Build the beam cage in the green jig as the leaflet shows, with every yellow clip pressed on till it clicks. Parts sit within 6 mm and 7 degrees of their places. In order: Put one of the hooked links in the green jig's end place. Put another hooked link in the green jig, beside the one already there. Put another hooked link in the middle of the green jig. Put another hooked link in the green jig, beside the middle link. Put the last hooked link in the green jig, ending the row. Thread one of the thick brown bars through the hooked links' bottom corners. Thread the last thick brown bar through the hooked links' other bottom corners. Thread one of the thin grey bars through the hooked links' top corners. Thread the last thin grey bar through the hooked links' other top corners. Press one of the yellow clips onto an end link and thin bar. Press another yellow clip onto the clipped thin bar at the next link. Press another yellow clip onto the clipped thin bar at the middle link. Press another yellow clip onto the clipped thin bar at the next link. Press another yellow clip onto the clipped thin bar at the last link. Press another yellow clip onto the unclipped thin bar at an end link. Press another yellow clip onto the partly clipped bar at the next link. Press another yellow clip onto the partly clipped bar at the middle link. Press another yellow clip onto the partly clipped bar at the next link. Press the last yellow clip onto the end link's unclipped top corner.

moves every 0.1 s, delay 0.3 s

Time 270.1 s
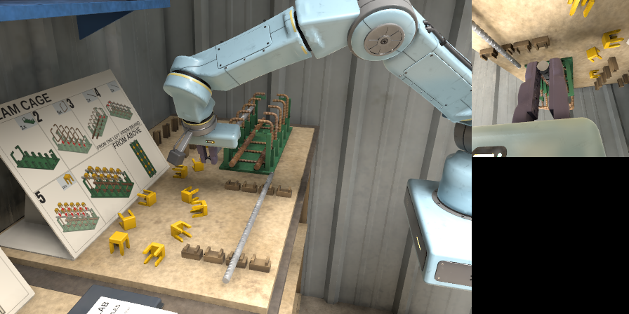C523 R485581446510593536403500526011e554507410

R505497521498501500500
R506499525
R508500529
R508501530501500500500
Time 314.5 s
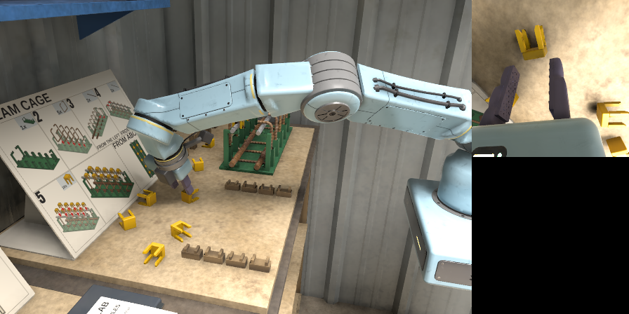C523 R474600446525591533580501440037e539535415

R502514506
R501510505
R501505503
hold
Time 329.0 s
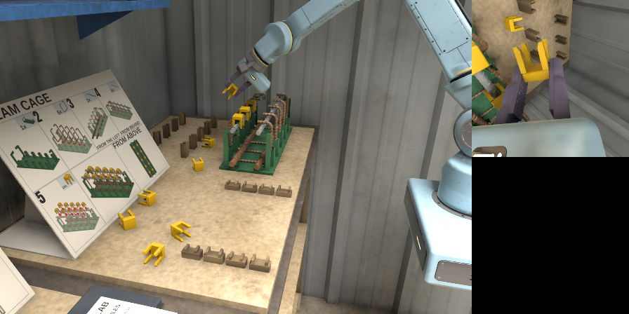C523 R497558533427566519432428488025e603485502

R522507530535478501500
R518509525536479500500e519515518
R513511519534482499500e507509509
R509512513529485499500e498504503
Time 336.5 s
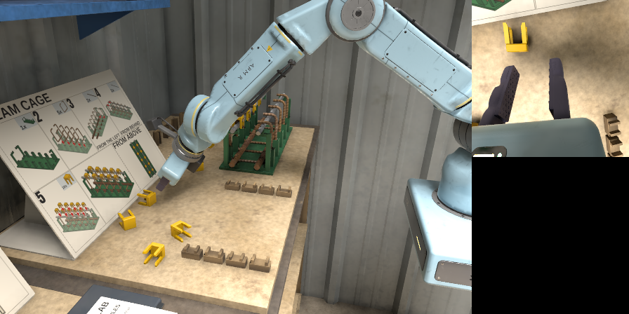C523 R459597452448580529534488593037e549506437

hold
R500500501
hold
R499501501
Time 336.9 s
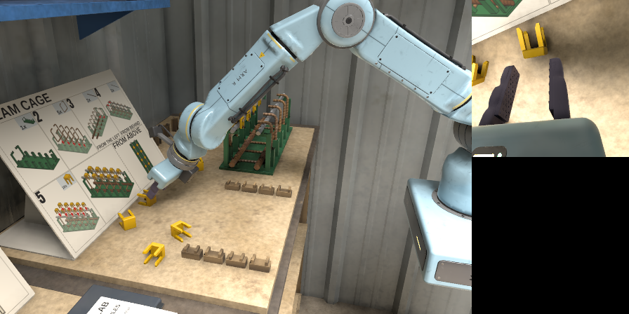C523 R457600450447582523541502591037e547508439

R497505502
R494510502
R492513502
R491514502
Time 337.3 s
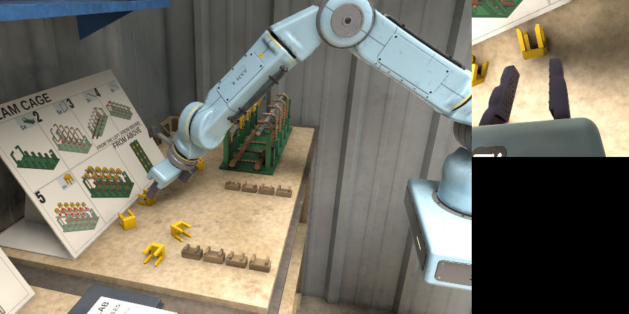C523 R456601451447582523541502591037e547509440

R492511501
R495507500
R498503500
hold
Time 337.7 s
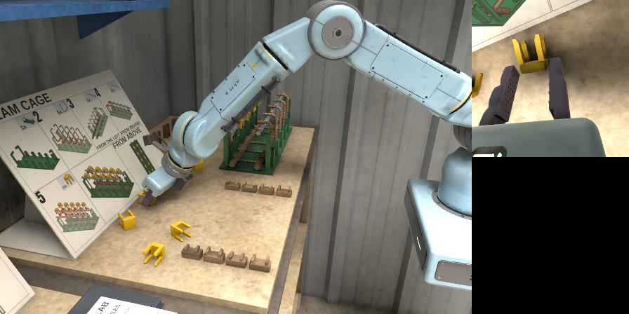C523 R453606451447582523541501591037e543515440

hold
R500500500500500500463
hold
hold
hold
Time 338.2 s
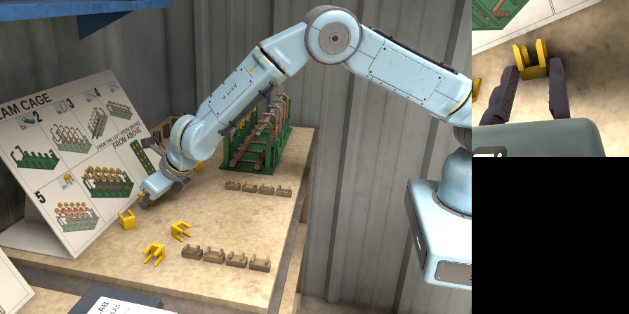C523 R452607451447582523541501591037e543515440

hold
hold
hold
hold
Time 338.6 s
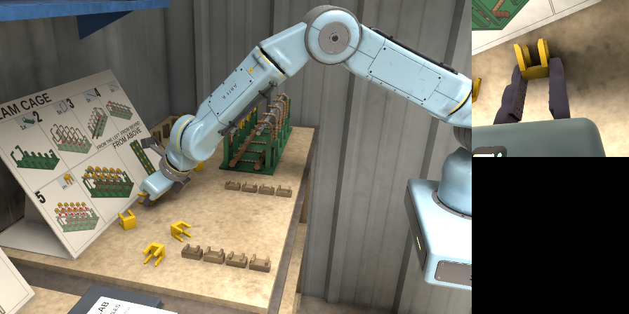C523 R452607451447582523541501591025e543515440

R500493500
R500485500501499500500
R501478502503498500500
R502473505506496498500
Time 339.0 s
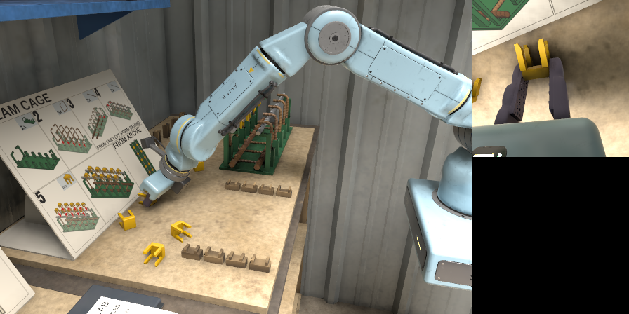C523 R452606451447582523541501591024e543515441

R507473514514490494500
R513476525522484490500
R520476537527480487500
R525472546529479485500
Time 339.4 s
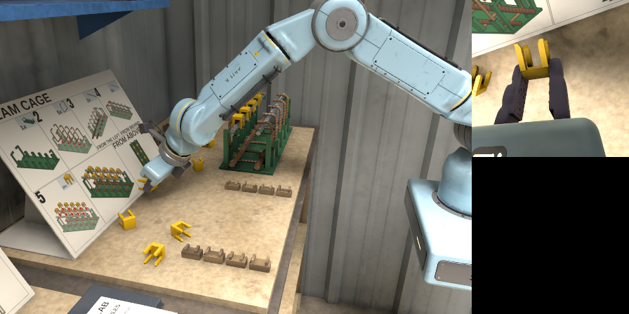C523 R454595455448581528533489594024e547508443

R527471550527479484500
R528471552524480484500
R528473552521482485500
R529474552519482485500
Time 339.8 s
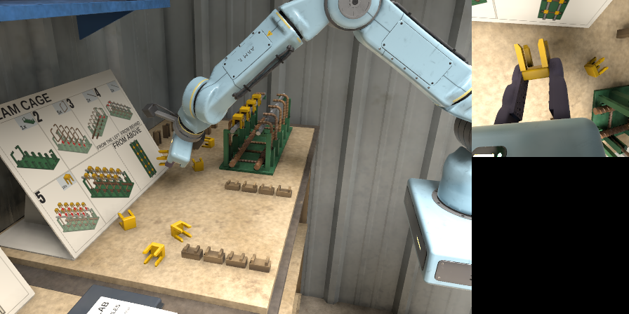C523 R464583473453575546496447585024e554498448

R529476552518482485500
R528477551517482485500
R528479551516481485500
R528481552515481485500
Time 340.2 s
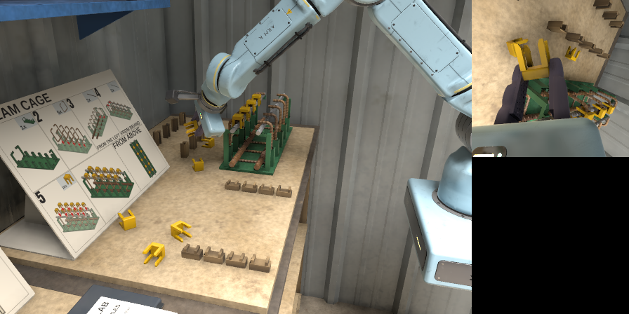C523 R477572496455570555461429559024e564489458

R529483553514480486500
R528485552514479486500
R529488553514477486500
R528490553514476487500
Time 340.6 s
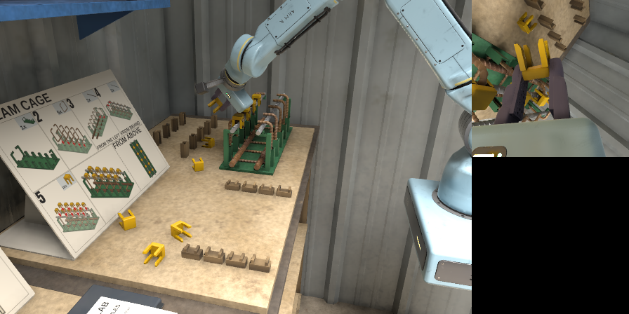C523 R489563520453566558433431525024e575483468

R528493551514475487500
R527496548513475488500
R522499540511478491500
R518501533510481493500
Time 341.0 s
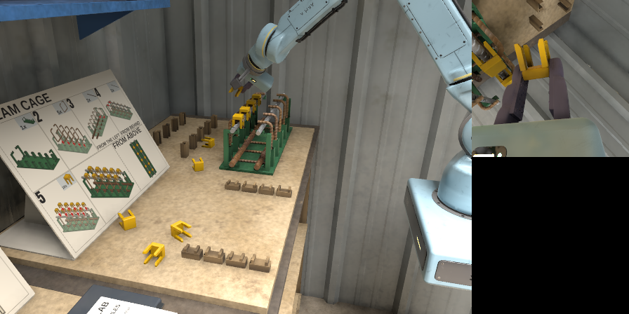C523 R502559543446564555418446483024e585480479

R515502529510481494500
R514503527510480495500
R514505527510479495500
R513505526512477496500
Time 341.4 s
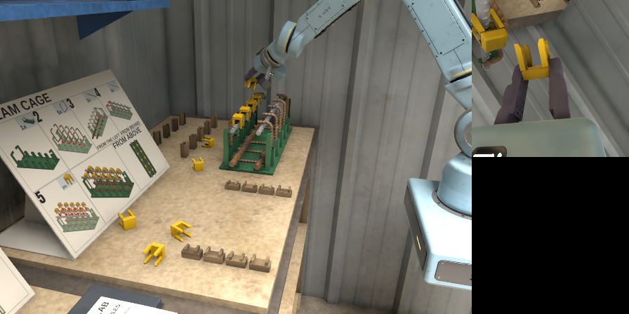C523 R510559558438563547423462449024e597483495

R513507524513475496500
R513509522514474497500
R509510517515473499500
R506509512512479500500
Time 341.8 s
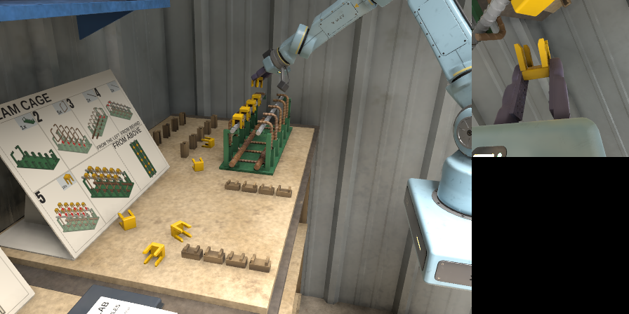C523 R516561570429561535444479420024e611491512

R504508507507487500500
R501506501503493500500
R500503501
hold
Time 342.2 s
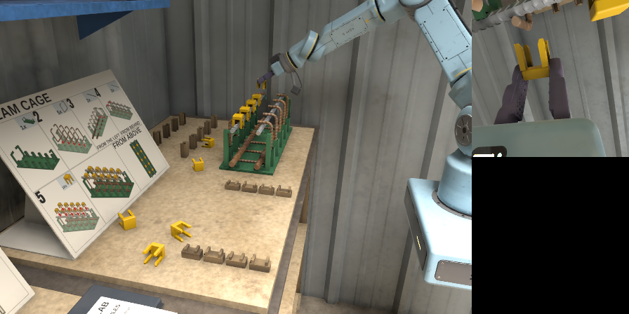C523 R520565575421557521472496404024e621502524

hold
hold
R500500500501500500500
R500502500
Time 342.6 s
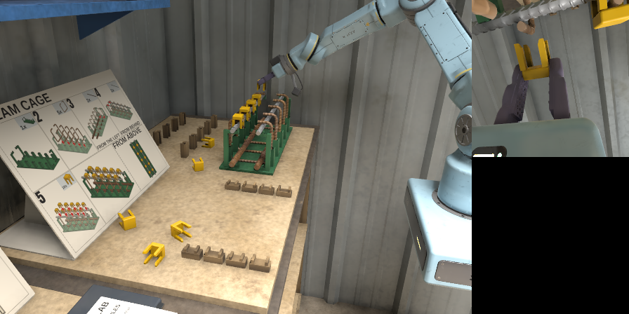C523 R520566576420557520473497404024e622503525

R500508501
R500513502499500500500
R500515501
R500513500
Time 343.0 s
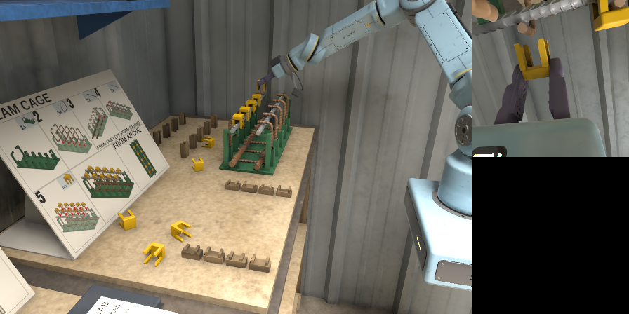C523 R520567576420557521474498404024e622504526

R500512500
R500511500
R500510500
R500511500
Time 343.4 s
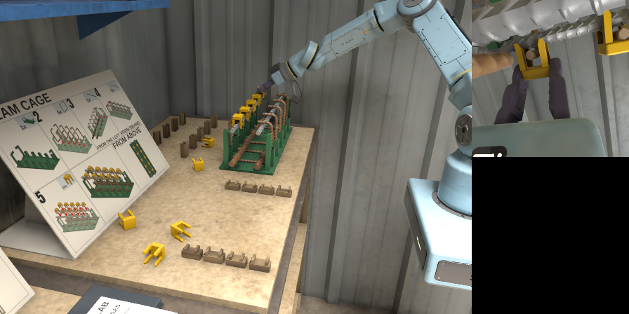C523 R519573576420557520474497404024e623509529

R500511500
hold
hold
R500506500
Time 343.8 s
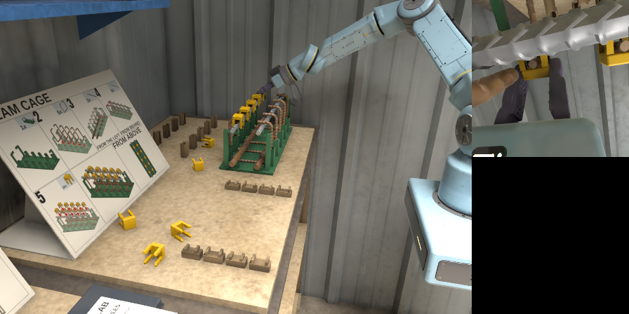C523 R519574576420556521474498404024e623510530

R500502500
R500500500499500499500
R500499500500500499500
hold
hold
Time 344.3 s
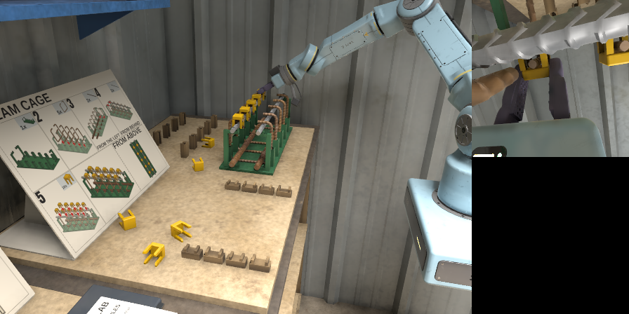C523 R519574576420556521474498404024e623509529

R500498500501500499510
R500498500501500499509
hold
R501501500
R500501499
R500502498
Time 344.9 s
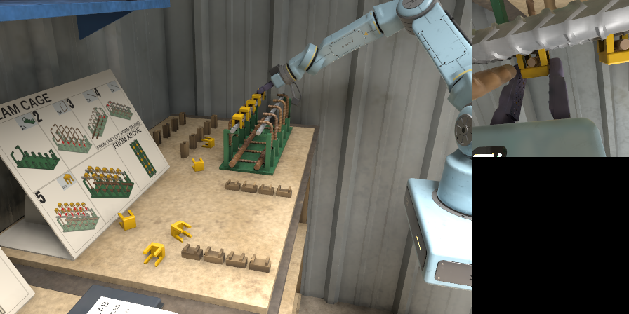C523 R519573576420557521474499404034e622508529

R499502497
hold
hold
hold
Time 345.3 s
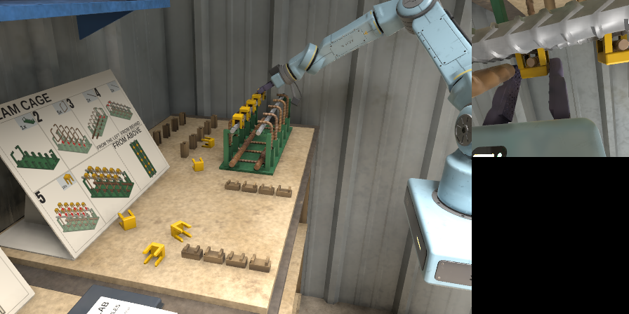C523 R519574576421557521474499404034e622508529

R502493500
R504485499
R505477498500500501500
R503474496499499501507
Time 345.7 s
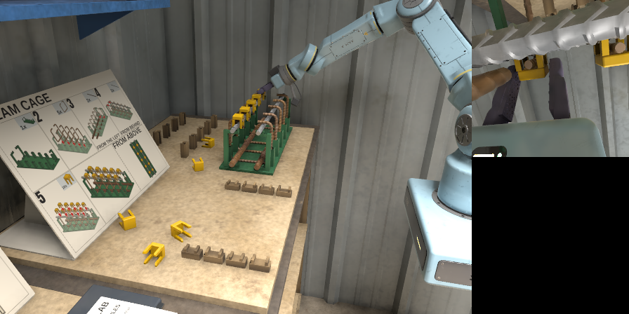C523 R519573575421557521474499404034e623508528

R495477490498499502500
R484484482498498502500
R471492473498497501500
R462496466498498498500
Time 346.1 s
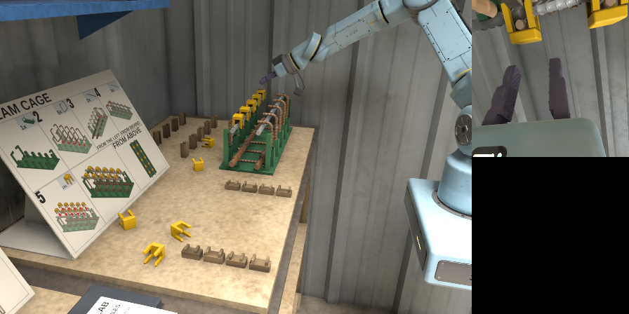C523 R520563573419556520474497403041e624501524

R459499463498500494500
R462501466498501491500
R468503472499502489500
R474505477499502489500
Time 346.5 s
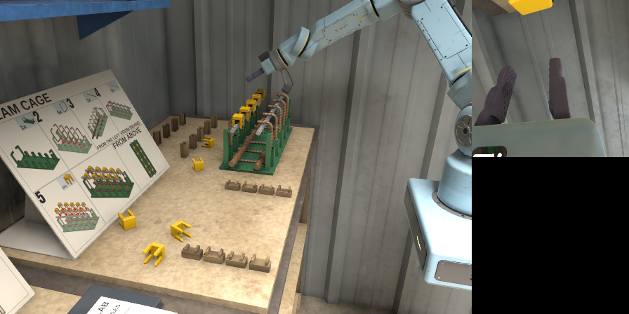C523 R505561559421559516477495403041e610496517

R477507479499502488500e457495467
R479510481499503486500e457500467
R479514480500504483500e454507465
R479518480500505481500e452515466
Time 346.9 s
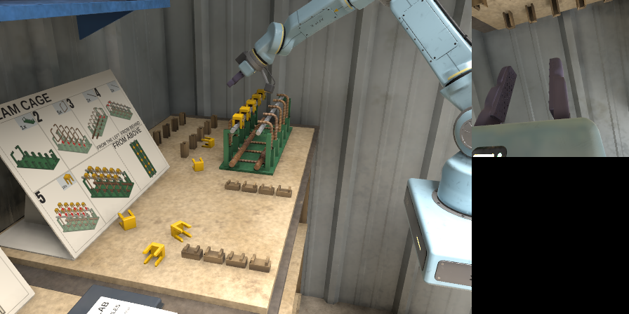C523 R493563548432572516473497404041e589491501

R480525481499506477500e449525470
R482531482499507474500
R485534485499507474500
R490534488499506475500
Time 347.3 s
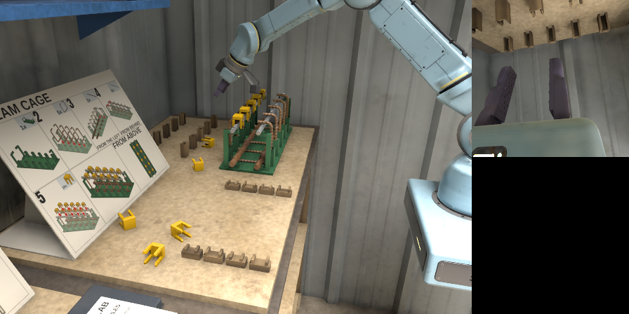C523 R484571539456588519466504406041e568498487

R495535492499506477500
R497537494499505482500
R499538496499504486500
R500530499499502492500
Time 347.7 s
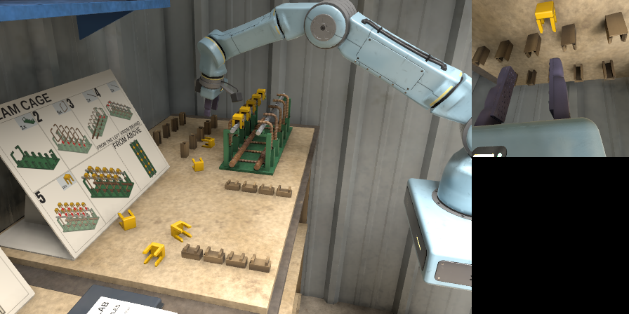C523 R479585534494598520460516410041e549519481

R500521500
R501510501
hold
hold
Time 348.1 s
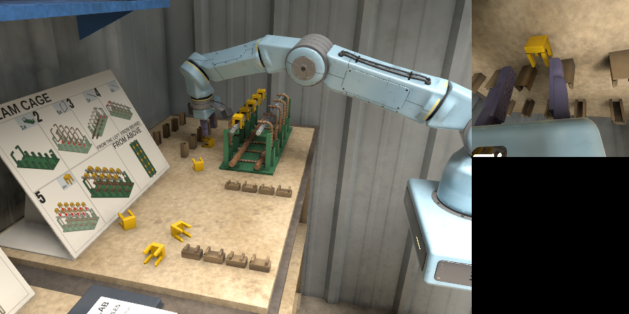C523 R478598533507598519460521411041e544535482

hold
R501504501
R501509502500501500500
R502514503
R502516504
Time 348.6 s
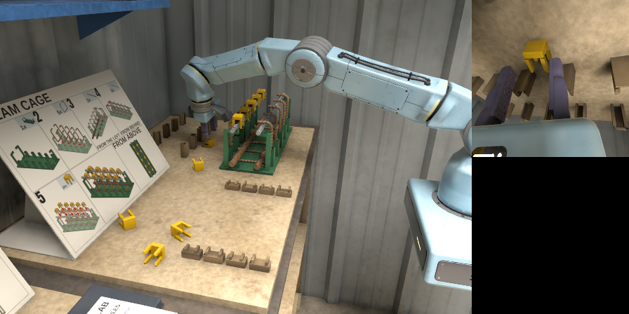C523 R478599533507598519460520411041e544535483

R502514505
R501510504
R501505502
hold
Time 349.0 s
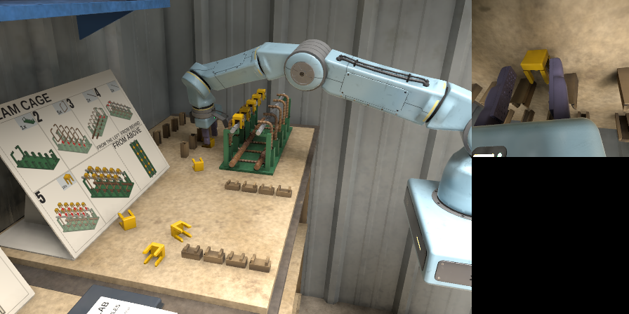C523 R479605535507598519459520411041e543538484

hold
R500500500500500500460
hold
R500500501
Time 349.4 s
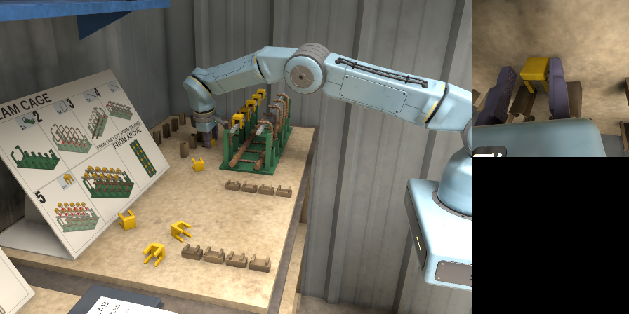C523 R479607535507598519459520411041e543539484

hold
hold
hold
hold
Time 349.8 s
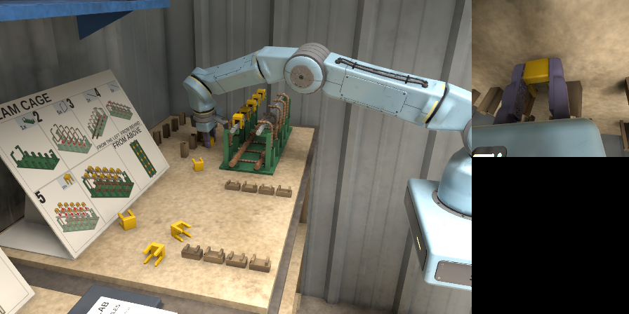C523 R479607536507598519459520411025e543539485

hold
R500493500
R500485500
R500472500
R500460500500498500500
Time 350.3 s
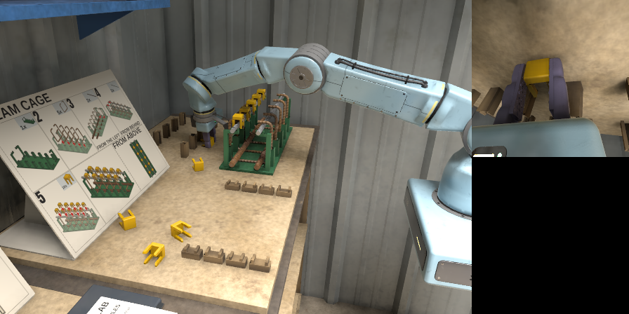C523 R479607536507598519459520411025e543539484

R501449499501489502500
R503447498502480505500
R505454495504474507500
R507465493505470507500
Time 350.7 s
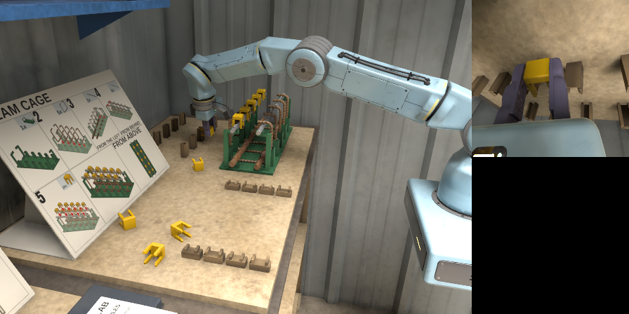C523 R480593536506598520462520410025e546529483

R510471491508466507500
R513475489510464508500
R515479487512464507500
R517483486516463507500
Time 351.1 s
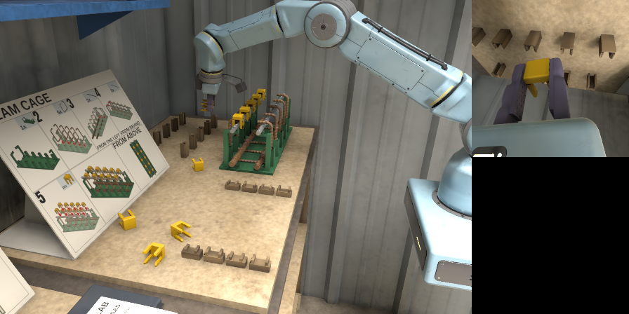C523 R482574533487596525500525403025e558504479

R520487484519462507500
R522490482522463507500
R521494482524465507500
R521496482525468506500
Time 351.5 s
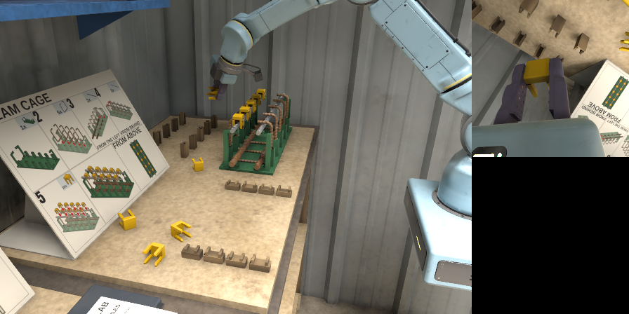C523 R489565527461587531547548426025e576485477

R520498482525471505500
R519498482527473505500e507489478
R519499483529474505500e505493484
R520499486531477505500e502496489
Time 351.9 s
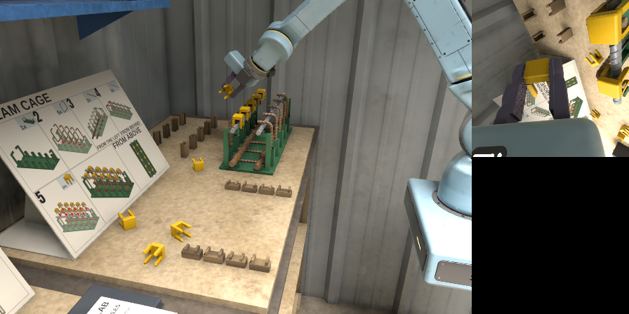C523 R499563519436569534567572480025e587476470

R519500486533479505500e497499492
R517501486534481505500
R515501487534483505500
R513502489534485506500
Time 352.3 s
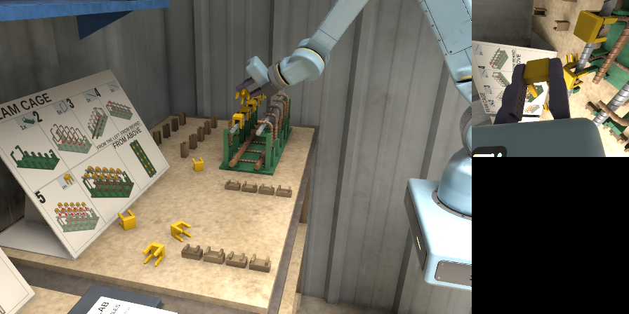C523 R508562512419548533558572538025e588474464

R511503491534487506500
R509505492534490506500
R506505493533492506500
R504506495529494505500
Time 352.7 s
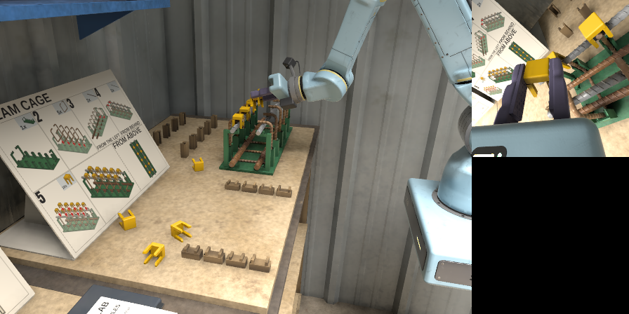C523 R515563506408524531539543582025e581478465

R503507497521496504500
R501505499512498503500
R500503500
hold
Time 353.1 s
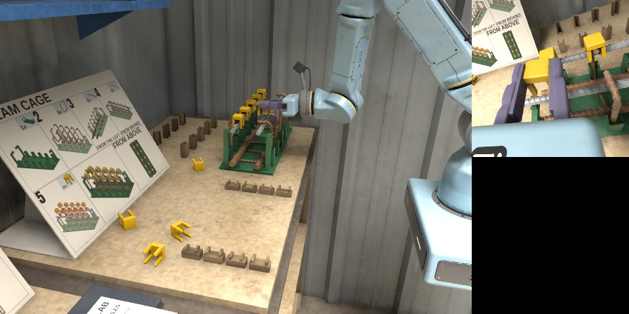C523 R518565504404503527527504596025e571486469

hold
hold
R498505500499499500500
R497511499
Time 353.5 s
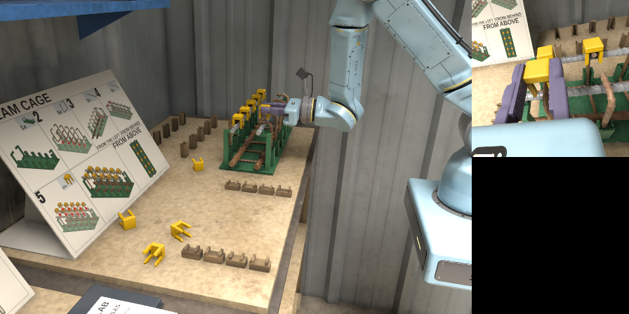C523 R518566504404499526526497596025e569488471

R497513500
R499512500
R500512501
R500511500
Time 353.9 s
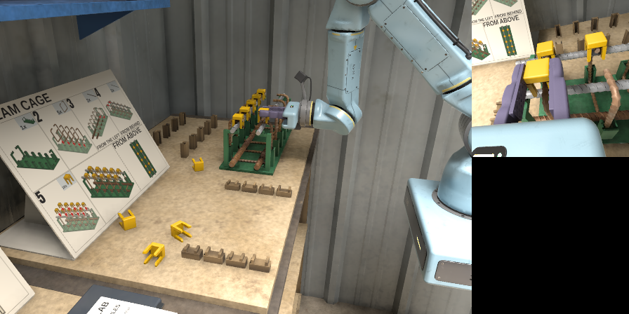C523 R517570503403500526526498597025e567491473

R500510500
R500508500
R500509501
hold
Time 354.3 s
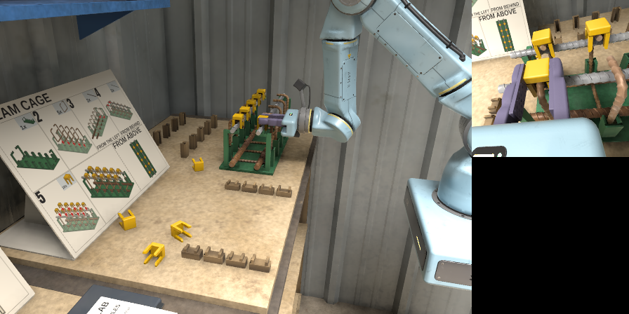C523 R517574503403499526526498597025e564495476

hold
R499504500
R499501500
R499500500499500499500
R499499500
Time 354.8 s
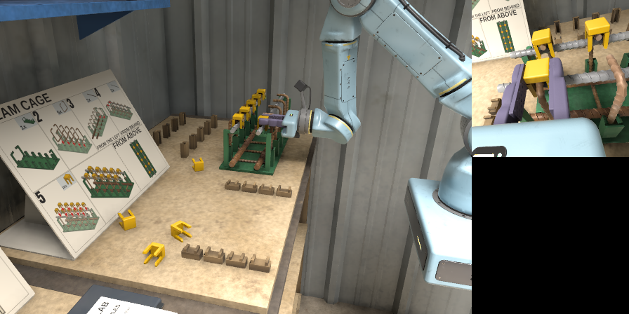C523 R517574504403498526526499597025e564495476

hold
R500499499499499500500
hold
hold
